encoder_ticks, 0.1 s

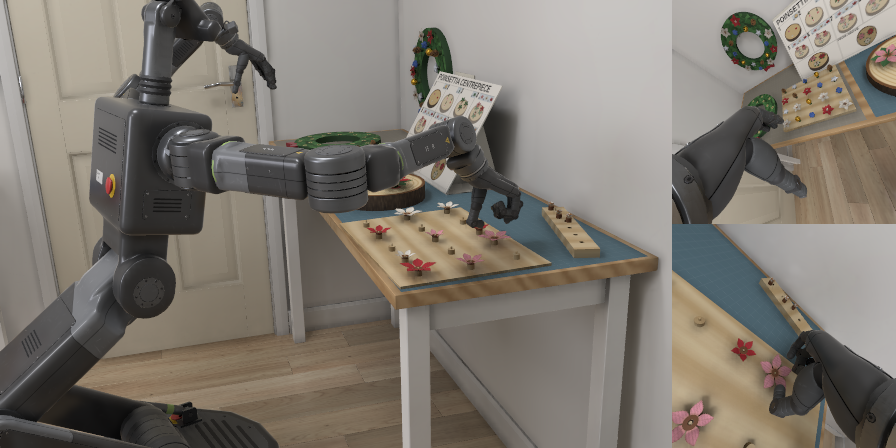R joints 104 73 -89 91 71 -61 34, 581 -466 43, -1 0 -100, 98 -20 -1, 28, tips 16 17 107, 16 77 107, 6 43 74, -10 40 66, -21 39 59. L joints 117 73 -62 102 85 -98 28, 477 394 265, 0 0 -100, -100 0 0, 96, tips 15 12 123, 21 -106 124, 4 -106 125, -13 -107 122, -28 -104 102. Torso joints 155. Base. Camera -377 -1479 501, 48 82 -30, 85 -52 -5
3229,2883,1030,3082,2854,1356,2436,28,16,17,107,16,77,107,6,43,74,-10,40,66,-21,39,59,3381,2873,1343,3209,3018,929,2363,96,15,12,123,21,-106,124,4,-106,125,-13,-107,122,-28,-104,102,155,0,0,2048

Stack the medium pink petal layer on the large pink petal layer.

3225,2886,1034,3065,2862,1363,2415,29,16,17,107,16,77,107,6,43,75,-10,40,66,-21,39,60,3380,2873,1343,3209,3018,929,2363,96,15,12,123,21,-106,124,4,-106,125,-13,-107,122,-28,-104,102,155,0,0,2048
